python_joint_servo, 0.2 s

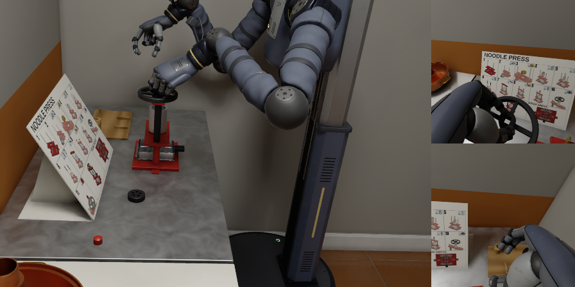R joints 24 18 -18 129 16 -103 62, 509 -142 327, 16 42 -90, 91 -40 -3, 45, tips 15 16 125, 24 77 125, 6 77 125, -10 40 66, -22 39 59. L joints 32 57 -47 141 22 -84 110, 462 180 306, 30 -45 -84, -83 -55 0, 11, tips 15 -27 124, 15 -61 125, 7 -45 63, -10 -42 56, -22 -42 51. Torso joints 786. Base. Camera 456 1421 738, -12 -90 -42, -99 9 9
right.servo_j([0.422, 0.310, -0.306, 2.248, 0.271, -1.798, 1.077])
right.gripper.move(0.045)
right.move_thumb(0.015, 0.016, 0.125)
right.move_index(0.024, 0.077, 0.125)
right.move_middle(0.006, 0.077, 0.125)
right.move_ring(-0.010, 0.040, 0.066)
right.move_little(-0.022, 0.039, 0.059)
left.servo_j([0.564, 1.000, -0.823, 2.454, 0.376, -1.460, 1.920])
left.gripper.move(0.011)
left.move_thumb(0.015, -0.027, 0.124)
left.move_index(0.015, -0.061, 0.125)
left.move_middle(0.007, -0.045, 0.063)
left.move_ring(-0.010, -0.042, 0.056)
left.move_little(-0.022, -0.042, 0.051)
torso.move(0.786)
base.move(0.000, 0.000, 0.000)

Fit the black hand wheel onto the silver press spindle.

right.servo_j([0.421, 0.311, -0.305, 2.248, 0.271, -1.796, 1.077])
right.gripper.move(0.046)
right.move_thumb(0.014, 0.016, 0.124)
right.move_ring(-0.010, 0.040, 0.065)
right.move_little(-0.022, 0.039, 0.060)
left.servo_j([0.640, 0.961, -0.839, 2.438, 0.482, -1.398, 1.787])
left.gripper.move(0.000)
left.move_thumb(0.018, -0.050, 0.117)
left.move_index(0.019, -0.040, 0.117)
left.move_middle(0.007, -0.045, 0.062)
left.move_ring(-0.011, -0.042, 0.056)
left.move_little(-0.021, -0.041, 0.051)
